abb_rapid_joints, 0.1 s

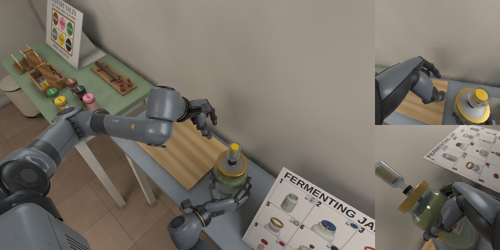R joints 63 24 -111 95 -24 -97 -146, 543 62 909, 81 58 -8, 59 -81 1, 96, tips 17 -13 122, 29 107 123, 6 106 124, -18 105 121. L joints 35 57 -29 133 39 -99 106, 551 169 1066, 19 -37 -91, -77 -63 9, 22, tips 17 -20 124, 26 -73 125, 6 -44 75, -13 -40 66. Torso joints 657. Base. Camera 244 -160 1630, 36 52 -77, 78 -62 -6
T_ROB_R: MoveAbsJ [62.8,24.1,-111.4,94.5,-24.4,-96.6,-145.6], vmax, fine, tool0;
T_ROB_R: g_MoveTo 96.0;
T_ROB_R: Set_thumb [16.9,-12.8,121.6];
T_ROB_R: Set_index [29.1,106.7,122.8];
T_ROB_R: Set_middle [5.6,105.9,124.5];
T_ROB_R: Set_ring [-17.8,104.8,120.6];
T_ROB_L: MoveAbsJ [35.4,57.0,-29.4,133.2,38.8,-98.5,105.7], vmax, fine, tool0;
T_ROB_L: g_MoveTo 22.3;
T_ROB_L: Set_thumb [16.6,-19.5,123.8];
T_ROB_L: Set_index [25.9,-72.9,125.2];
T_ROB_L: Set_middle [5.6,-43.8,74.8];
T_ROB_L: Set_ring [-13.1,-40.4,66.5];
Set_torso [656.7];
Set_base [0.0,0.0,0.0];

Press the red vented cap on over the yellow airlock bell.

T_ROB_R: MoveAbsJ [62.8,24.2,-111.4,94.5,-24.4,-96.5,-145.5], vmax, fine, tool0;
T_ROB_R: g_MoveTo 88.2;
T_ROB_R: Set_thumb [15.9,18.1,124.5];
T_ROB_R: Set_index [34.1,88.6,127.8];
T_ROB_R: Set_middle [8.6,87.9,125.4];
T_ROB_R: Set_ring [-24.8,93.9,122.7];
T_ROB_L: MoveAbsJ [27.3,62.5,-25.7,132.2,38.6,-94.2,100.5], vmax, fine, tool0;
T_ROB_L: g_MoveTo 22.1;
T_ROB_L: Set_thumb [16.8,-20.1,123.8];
T_ROB_L: Set_index [26.0,-72.1,125.2];
T_ROB_L: Set_middle [5.6,-43.9,74.2];
T_ROB_L: Set_ring [-13.2,-40.2,66.3];
